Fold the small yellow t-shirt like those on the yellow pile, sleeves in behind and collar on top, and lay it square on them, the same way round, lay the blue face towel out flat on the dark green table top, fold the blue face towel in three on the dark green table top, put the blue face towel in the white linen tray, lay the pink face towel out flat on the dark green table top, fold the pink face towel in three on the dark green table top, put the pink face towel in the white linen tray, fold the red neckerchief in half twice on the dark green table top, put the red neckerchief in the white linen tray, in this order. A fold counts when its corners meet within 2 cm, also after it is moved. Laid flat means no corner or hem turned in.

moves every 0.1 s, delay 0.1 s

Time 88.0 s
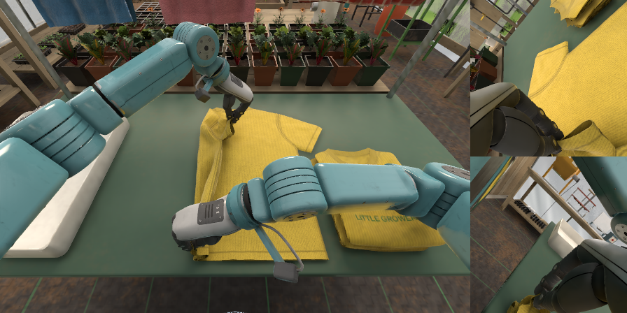C550 R484596276475597499403475500000t515541625i521552626m503546625e589573287 L501590359484598511405487472000t512458624i522451625m503454624e439553299 E500550

R499488500500500493500 L483475502498499494500
R499488500500500493500 L482475501498499495500
R498488500500500493500 L482476501498500496500
R497489500500500494500 L481477501499500496500
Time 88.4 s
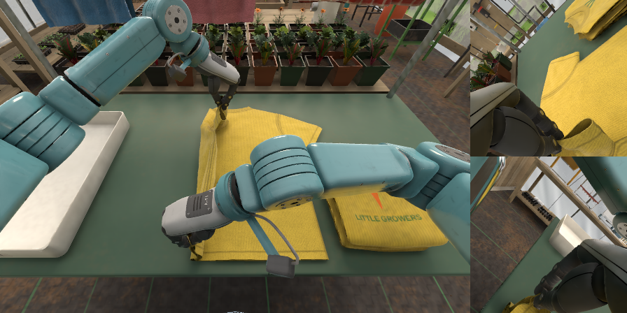C550 R483590276485599500401485499000t515542625i521552626m503546625e583567292 L494579360492599509404495472000t512458624i522451625m503454624e432550299 E500550

R497490500500500494500 L480478502499500497500
R497491500500500493500 L479478502498500497500
R496492500500500493500 L478481502498500497500
R492497500500500494500 L475489501499500497500
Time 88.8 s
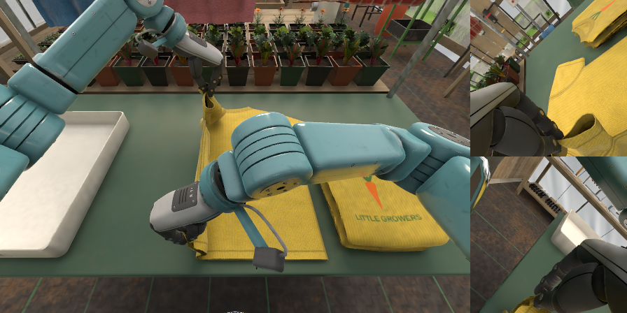C550 R482586276495600500400495499000t515542625i521552626m503546625e577560296 L486569361497600506404499472000t512458624i522451625m503454624e427547298 E500550

R489503499501500496500 L473497500499500498500
R486511499500500497500 L478506500
R484515500500500499500 L485512500
R487514500 L491513500
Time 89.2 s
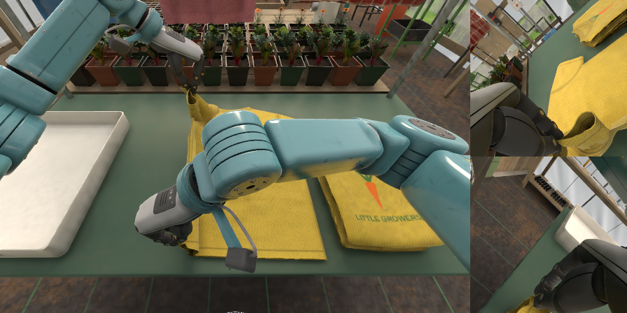C550 R478589276501600500400501499000t515542625i521552626m503546625e569558298 L476569361500600505404501472000t512458624i522451625m503454624e421547297 E500550

R491511500 L495510500
R496506500 L498506500
hold
hold
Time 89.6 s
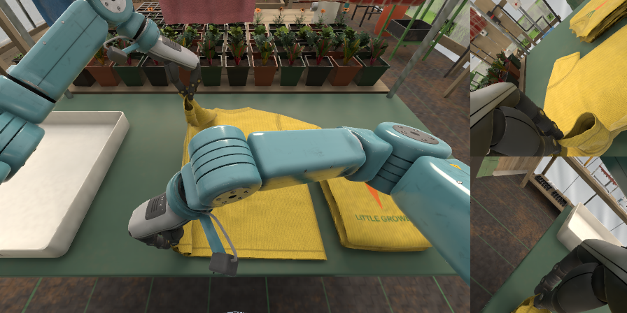C550 R474592276500600500400500499000t515542625i521552626m503546625e566561297 L474573360500600505404501472000t512458624i522451625m503454624e419550296 E500550

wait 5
L500500500500500499500
hold
R499501500 L497503501
R498502500 L492508501
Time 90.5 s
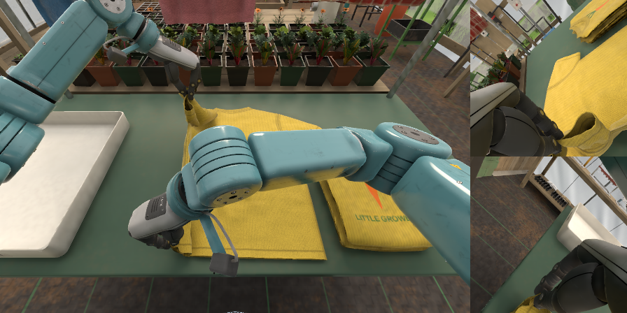C550 R474592276500600500400500499000t515542625i521552626m503546625e566561297 L474573361500600505404502472000t512458624i522451625m503454624e419550296 E500550

R497504499 L486514502
R497505499 L482519502e489506494
R496505499 L479521502
R496505499 L479522503
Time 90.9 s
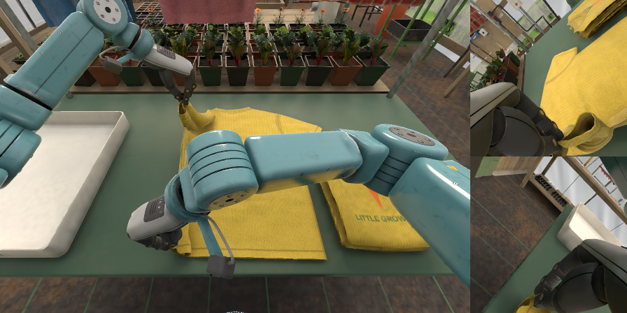C550 R473594276500600500400500499000t515542625i521552626m503546625e565562297 L469579361500600505404502472000t512458624i522451625m503454624e416552294 E500550

R498504499500500501500 L483518503
R501501499500500502500 L491508502
R504498499500500503500 L501495501
R506495500500500504500 L511484500
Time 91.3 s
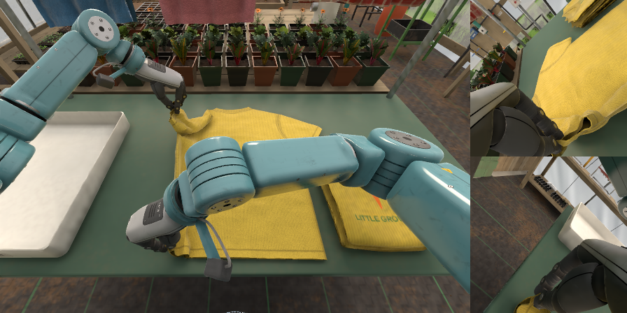C550 R472596276499600500400499499000t515542625i521552626m503546625e565563296 L462586362501600505404502472000t512458624i522451625m503454624e413555292 E500550

R507494500500500503500 L518478499
R508493500500500503500 L522477499
R509494500500500503500 L524482500
R511497500500500504500 L527488499500500501500
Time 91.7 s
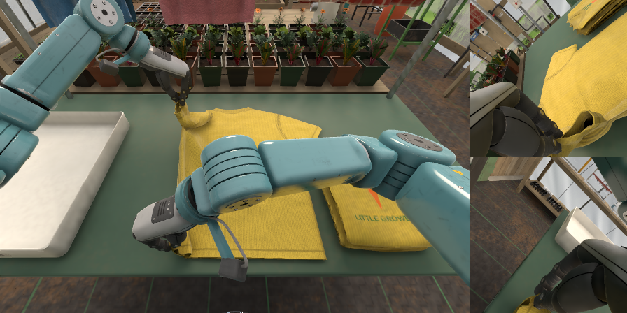C550 R475593276494600500400494499000t515542625i521552626m503546625e570564296 L468578362500600505404502472000t512458624i522451625m503454624e416551295 E500550

R512499500500500505500 L529495499501500503500
R513500500500500506500 L531499499502500504500
R514501501500500506500 L532503499502500504500
R515501500499500506500 L531505499502500504500
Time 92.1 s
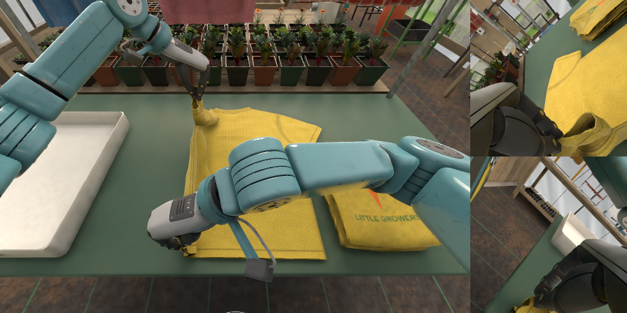C550 R480592276487599500401487499000t515542625i521552626m503546625e578566294 L480575362497600507404499472000t512458624i522451625m503454624e424549297 E500550

R515502500499500506500 L530507499502500504500
R514504500500500507500 L530510499502500504500
R513506500500500507500 L528514499503500504500
R512508500500500507500 L525518499503500504500e516502502
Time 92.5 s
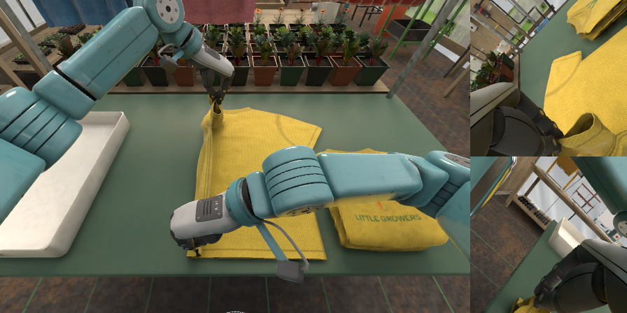C550 R486593276477597500403477499000t515542625i521552626m503546625e589570289 L493578362490599509404493472000t512458624i522451625m503454624e433549299 E500550

R511509500500500507500 L522521498503500504500e514503502
R510510500500500507500 L520523498503501505500
R509511500500500506500 L519525498502501505500
R508510500500500505500 L517526499501500504500
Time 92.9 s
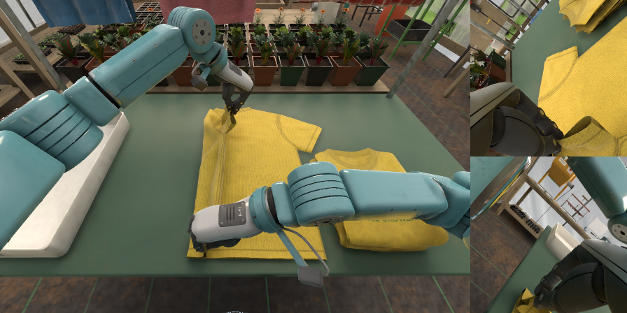C550 R490597276467594500406467499000t515542625i521552626m503546625e599574282 L503586361484598514405488472000t512458624i522451625m503454624e440550300 E500550

R507510500500500505500 L514527499500500504500
R505510500500500505500 L510526499500500504500
R503508500500500504500 L507521499500500504500
R502506500 L504516499500500503500
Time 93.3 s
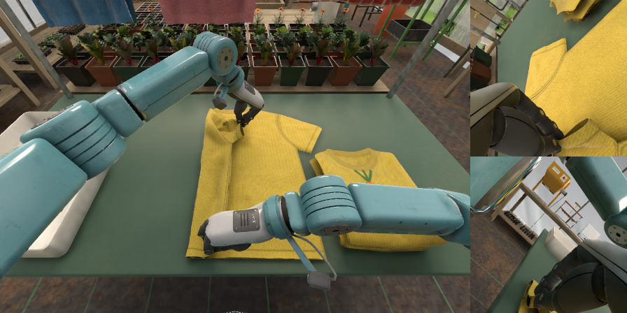C550 R493601276460592500408460499000t515542625i521552626m503546625e605576275 L509597361478596514406482472000t512458624i522451625m503453625e447554299 E500550

R501504500500500501500 L502510499
L501504500
hold
hold
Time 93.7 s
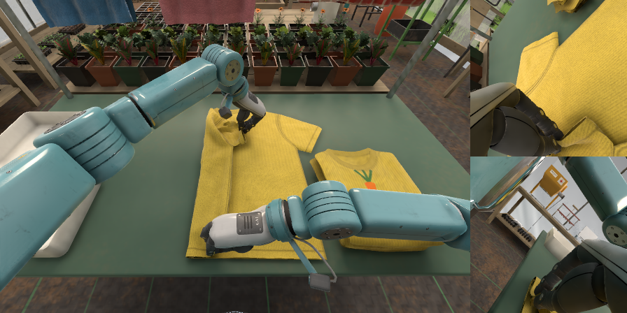C550 R493602276458591500409458499000t515542625i521552626m503546625e607577274 L510602360475596514406480472000t512458624i522451625m503453625e450555298 E500550

hold
L503498500
R501500500 L506497501500500501500
R502500499 L509498501
R502500499499500500500 L511500502e513492500
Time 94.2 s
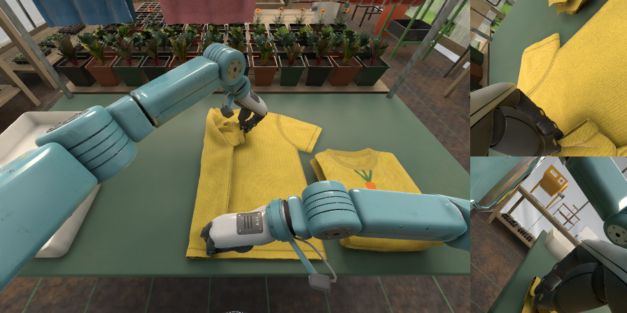C550 R493602276458591500409458499000t515542625i521552626m503546625e607577274 L511601361475596514406479472000t512458624i522451625m503453625e451554299 E500550

R502501499 L511502502e513492500
R502501500 L510503502e512494499
L508503501e510496499
R501501500 L505503501e507497499
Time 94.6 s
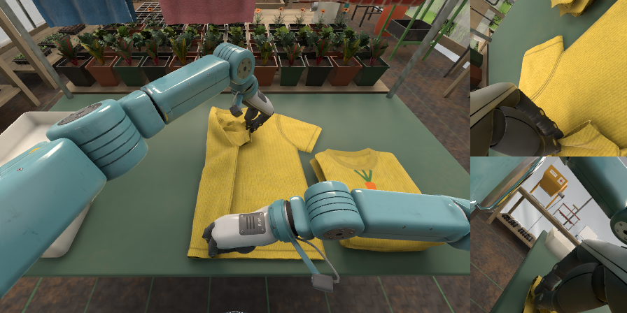C550 R494603275458591499409458500000t515542625i521552626m503546625e608576273 L516602361474596514406479472000t512458624i522451625m503453625e457552298 E500550

Le503498500
L501501500
L500500500
hold
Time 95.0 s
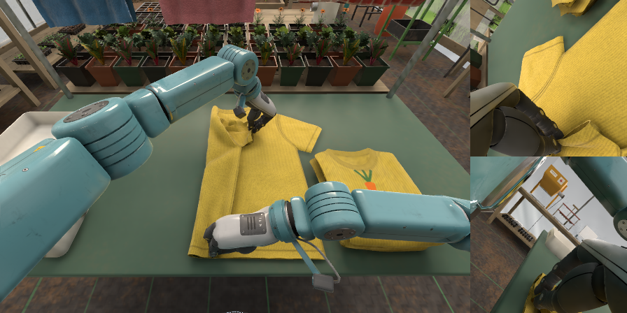C550 R495603275458591499409458500000t515542625i521552626m503546625e608576273 L517603361474596514406479472000t512458624i522451625m503453625e459551298 E500550

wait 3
R500498499t504534483m503491494 L501499500t507468484
R501497499501500500500t503524489i498485493m502496496 L502498500t506477490i498515493m502505497
R503496499501500499500t501505496i499500498m501508499 L503497500500499499500t504496497i499499499m501492501e501494502
R504495500500500497500t500490499i500510499m501515500 L503496500t503511500i500488501m501490500
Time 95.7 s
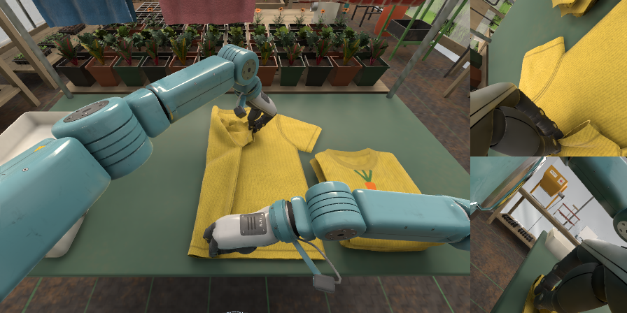C550 R495602275458591500409458499000t515542625i521553626m503546625e608576273 L517603361474596514406479472000t512458624i521450625m503453625e459551298 E500550

R504495500500500496500t500486500i501510499 L503495500500500498500t504513500i502489499m501487500
R503495500500500496500t499485501i501509499m501514501 L504495499500501497500t504513500i501487499m501488499
R503495500500500497500t500493500i500504500m501506500 L504495499500500498500t501506500i501494499m500493500e498495501
R503496501500500497500t500499500m500502500 L503496500500500498500t500501500i500498500m500498500e499493502
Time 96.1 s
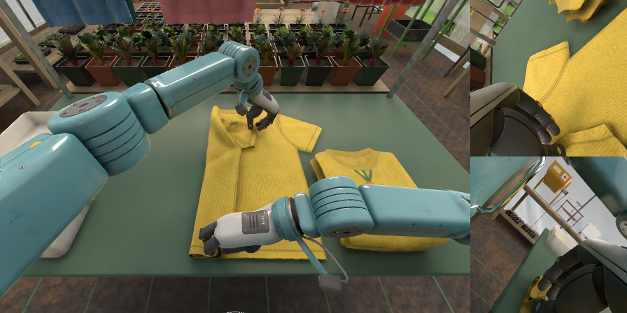C550 R496600275462593500407462499016t515531624i521563625m504561625e608574275 L519600361477596514406482472015t515469624i521439625m504439625e458549298 E500550

R503497501i500499500 L502497500i500501501e500494502
R502497500500499499500i500499500 L502498500e500496500
hold
R500500500500500499500
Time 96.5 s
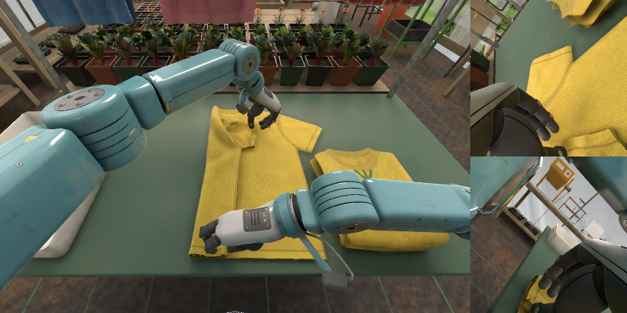C550 R498599275465594500406465499019t515530624i521564625m504564625e608572276 L520599361479597514405483472019t515470624i521436625m504436625e458546299 E500550

hold
R500500500
hold
hold
R501500501500500498500 L499500502499498498500
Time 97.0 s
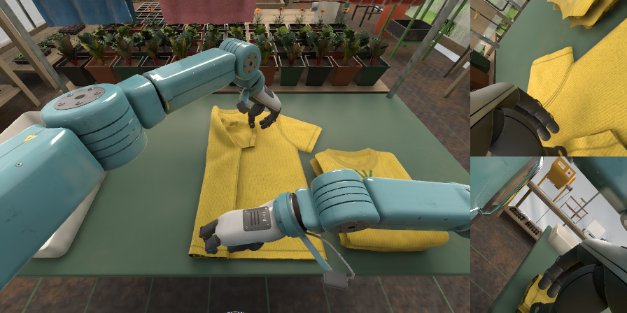C550 R498599275466594500406466499018t515530624i521564625m504564625e608572276 L520599361479597514405483472018t515470624i521437626m504436625e458546299 E500550

R501500502500500495500 L498500504498495496500
R501500502500500493500 L497501506498493494500
R501501502500500491500 L497501507498492493500
R501502502500500490500 L498501507498491493500
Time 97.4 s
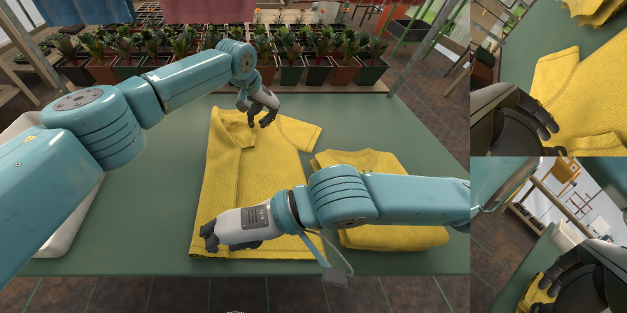C550 R498599276472596500404472499018t515530624i521563625m504564625e606571278 L520599362483598511407488466018t515470624i521437626m504436625e457547299 E500550

R501502502500500489500 L498502507498491492500
R501503502500501489500 L497504507497491492500e493500501
R500505502500501490500 L497505507497491493500
R500508501500500491500 L499506506497493495500
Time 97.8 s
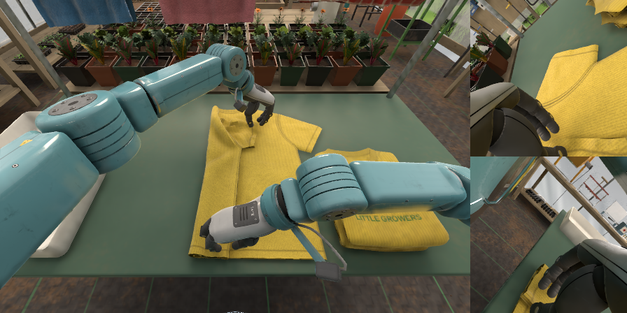C550 R500600277487599500401487500018t515530624i521563625m504564625e601568284 L519600365493600505411496455018t515470624i521437626m504436625e455548299 E500550

R499509501500500492500 L499510504497495496500
R499508501500500494500 L500509503497496497500
R499506500 L500506502
R500503500500500499500 L500503500499499499500
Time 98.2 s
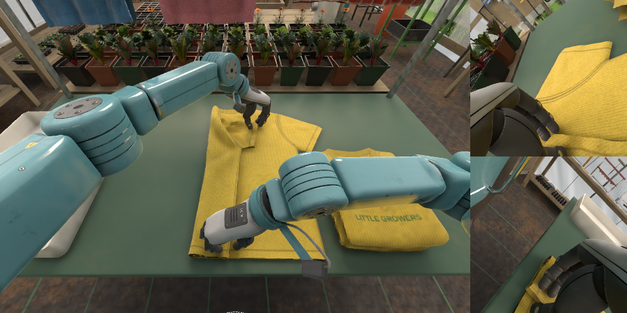C550 R500603277499600500400499500018t515530624i521563625m504564625e595567287 L519604367499600500415500447018t515470624i521437626m504436625e456550299 E500550

hold
hold
R500500500
Rt500502500i500499500m500498500 Lt500499501i500504500m500502501
R500501500t500504500i500496500m500496500 L500501500t500497501i500506500m500504501
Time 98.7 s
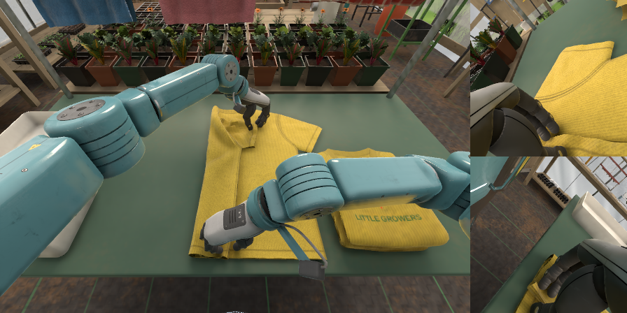C550 R500604277500600500400500500018t515530624i521563625m504564625e595567288 L519604367500600499416500446018t515470624i521437626m504436625e456551299 E500550

R500502500t500504500 Lt500496500i500506500m500505500
Rt500504500i500496500m500496500 L500501500t500494500i500506500m500506500
Rt500504500i500496500m500496500 Lt500494500i500506500m500506500
Rt500504500i500496500m500496500 Li500506500m500506500
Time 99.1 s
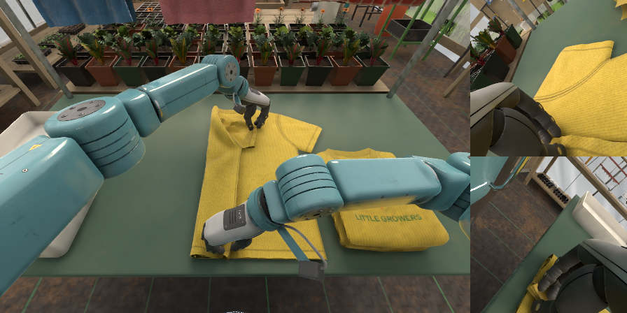C550 R500605277499600500400499500010t515534624i521560625m504560625e595568287 L519605367500600499416500446009t515466624i521443626m504441626e456551299 E500550

Rt500504500i500496500m500496500 Lt500495500i500507499m500506499
Rt500504500i500496500m500495500 Lt500494499i500507498m500506499
Rt500504500i500495500m500495500 Lt500494500m500506500
Rt500504500i500495500m500495500 Lt500494500m500505500
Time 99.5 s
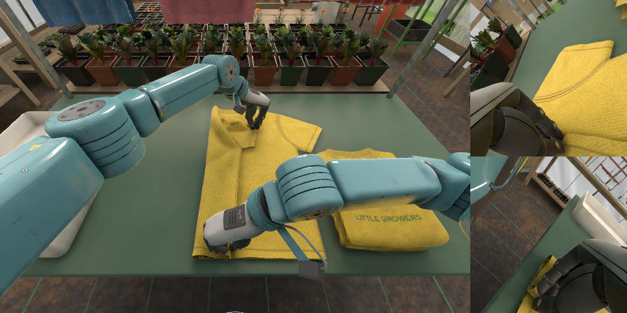C550 R500605277499600500400499500001t515539624i521555625m504555625e595568287 L519605367500600499416500446000t515461625i521450625m504449625e456551299 E500550

Rt500505500i500495500m500495500 Lt500493500
Rt500506500i500494499m500495500 Lt501494499i499501500m500502499
R500500500t500507499i500494498 Lt502484494i498511496m500506497
Rt501515494i498489496m501495497 Lt503471488i497519491m501509495
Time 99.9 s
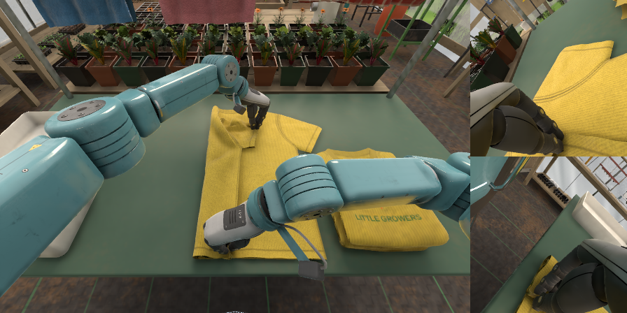C550 R500605277499600500400499500000t515539626i522553626m503550626e595568287 L519605367500600499416500446000t514459626i522449626m504452626e456551299 E500550

Rt502527488i497482492m502491495 Lt505464482i496524487m501512493
Rt504536482i496475488m502488493 Lm501510494
Ri497476488 Li496523488
hold
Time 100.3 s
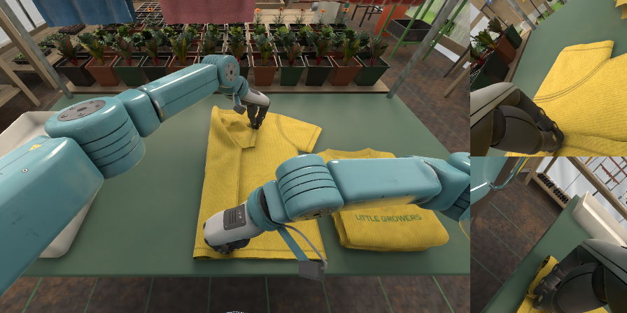C550 R500605277499600500400499500000t515541625i522550626m505548626e595567287 L519605367500600499416500446000t514454625i522451625m505454625e456551299 E500550

Rt504536482
R499497500 L499496500
R499493500 L498490500501500500500
R497490500500499499500t505535483 L496482500
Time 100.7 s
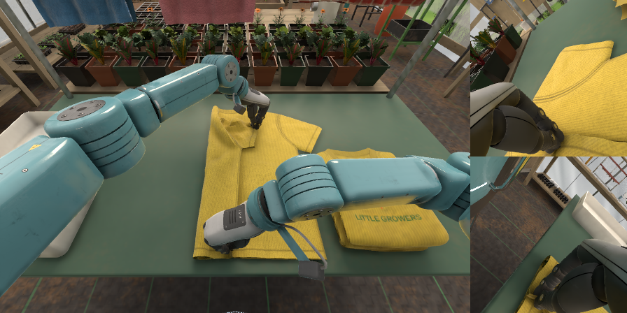C550 R500604277499600500400499500000t515542625i521550625m502547625e595567288 L519604367500600499416500446000t514453624i522451625m504454625e456551299 E500550

R496488500 L495477500
R495487500 L492475500500501500500
R494487500 L490477499500502500500
R493489500e492491507 L488478500500502500500
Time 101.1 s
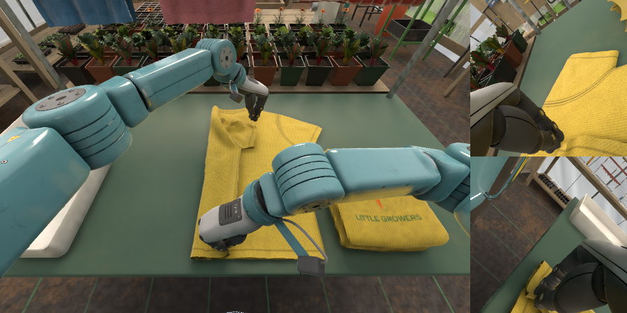C550 R498599277500600500400500499000t515542625i521550626m502547625e592564290 L517595367500600500415500447000t514453624i522451625m504454625e451547300 E500550

R493491500 L489480500500502500500t502503500i499498500m500496500
R495493500 L491484500
R496495500 L493489500500501500500
R498497500 L496494500t501492496i499507497m500500499
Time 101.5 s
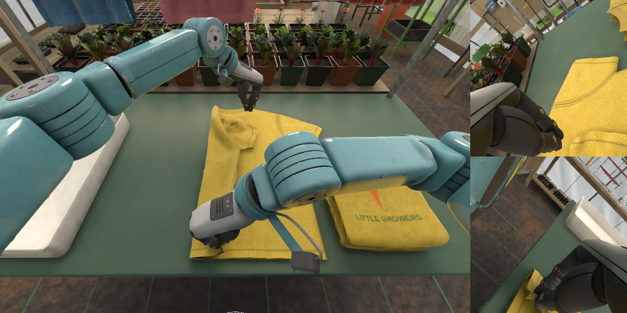C550 R495595277500600500400500499000t515542625i521550626m502547625e589561293 L512587367500600501414501449000t515456625i522448626m504452625e446543300 E500550

Lt501489495i499509497m500502499
L500500500t501494498i500505498m499500500
Lt500499499i500503499m500499501
Li500502499
hold
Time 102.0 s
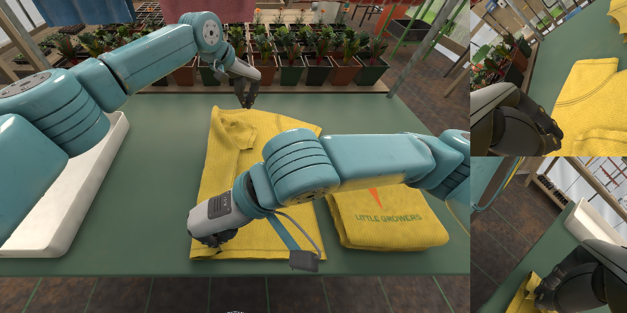C550 R495594277500600500400500499000t515542625i521550626m502547625e588561293 L511585367500600501414501449000t514456624i522449626m504451625e445542301 E500550

Lm500499500
L501503499t500502500i500498500m499495501
L503507499t500513501i500488502m499487502
L504511498t500521501i501483502m499484502
L506513497499501500500t500520500i500482500m500484500
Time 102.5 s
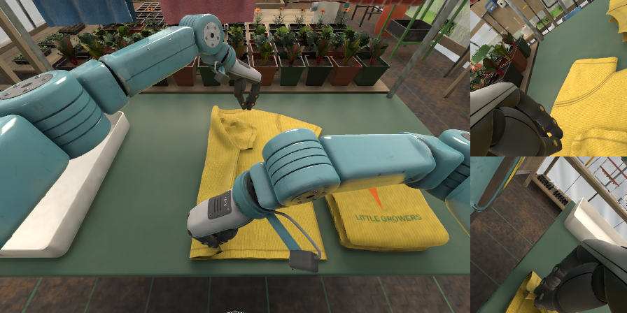C550 R495594277500600500400500499000t515542625i521550626m502547625e588561293 L511587367500600501414501449000t514460624i522445626m503446626e445543300 E500550

L506515497t500512500i499489499m501488499
L506515498m501493499
L506516499
L506516499i500500499
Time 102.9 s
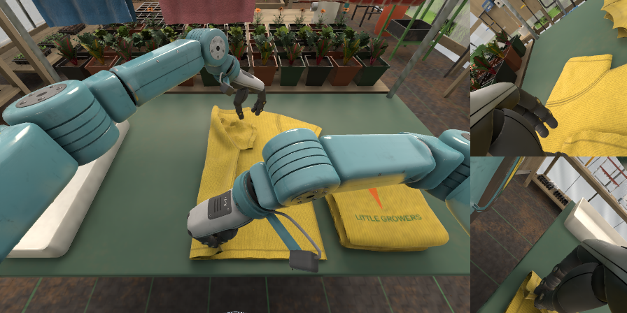C550 R495594277500600500400500499000t515542625i521550626m502547625e588561293 L514593366500600500413500450035t514478624i522428626m504429625e447546300 E500550

L506516499500501501500t501499500i499501499
L505516500500502501500
L504515501500502500500
L502514501500502500500
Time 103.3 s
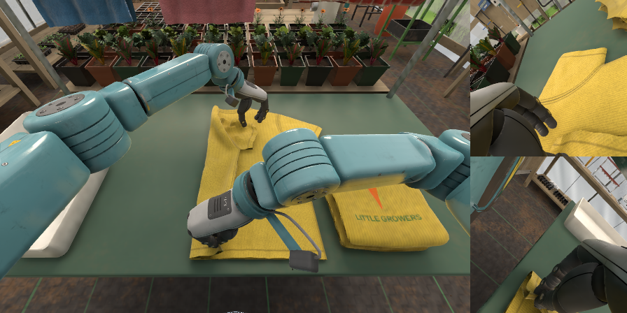C550 R495594277500600500400500499000t515542625i521550626m502547625e588561293 L516600365499600500413499451035t515478624i521429625m504428625e451550299 E500550

L501512500
L501508500
L500504500
hold
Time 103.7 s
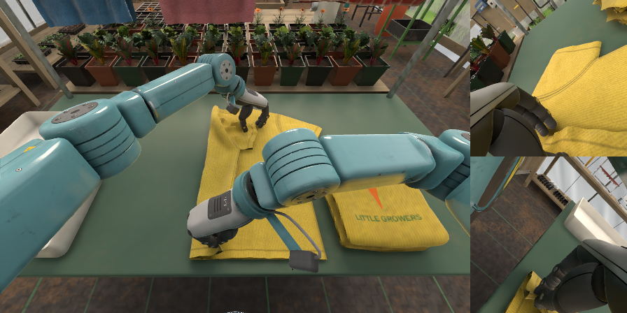C550 R495594277500600500400500499000t515542625i521550626m502547625e588561293 L517605366499600499412499453035t515478624i521429625m504428625e454552299 E500550

hold
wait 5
L500501500
L500502500
hold
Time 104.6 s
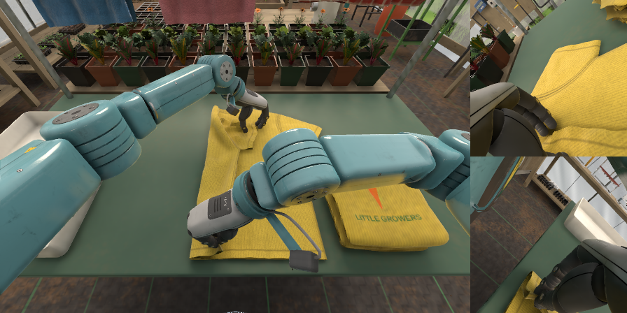C550 R495594277500600500400500499000t515542625i521550626m502547625e588561293 L517605366499600500412499453034t515478624i521429625m504428625e454552299 E500550

hold
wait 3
L501501501t500496500i500504500m500505500
hold
L502501501i500504500m500505500
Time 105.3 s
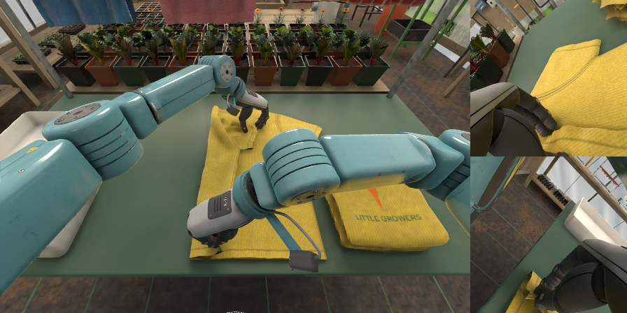C550 R495594277500600500400500499000t515542625i521550626m502547625e588561293 L517605366499600499412499453031t515477624i521430625m504430625e454552299 E500550

L502501501t500496500i500504500m500505500
R500500500 L502501501t500496500i500504500m500505500
L502501501t500496500i500504500m500505500
L502501501t500495500i500504500m500506500
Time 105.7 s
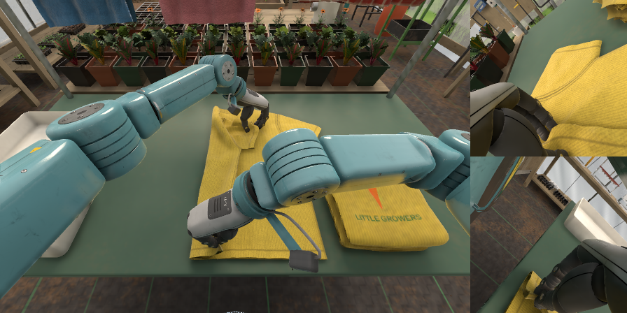C550 R495594277500600500400500499000t515542625i521550626m502547625e588561293 L518605366499600499412499453023t515474624i521435625m504436626e456552298 E500550

L502501501t500495500i500504500m500506500
L502501501t500495500i500505500m500506500
L502501501t500494500i500505500m500506500
L502501501t500494500i500505500m500506500
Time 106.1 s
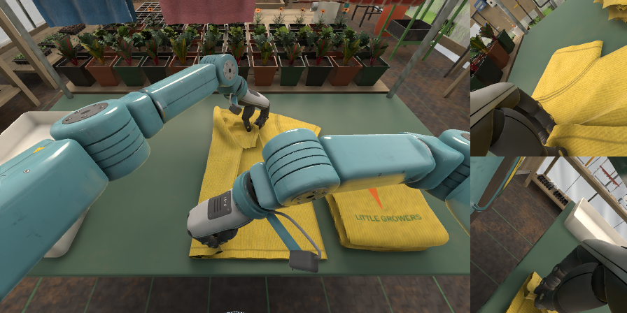C550 R495594277500600500400500499000t515542625i521550626m502547625e588561293 L518605366499600499412499453014t515471625i521440625m504443626e458552298 E500550

L502501501t500493499i500505500m500506499
Lt500492499i500505500m500506499
Lt500492499i500506500m500506499
Li500506500
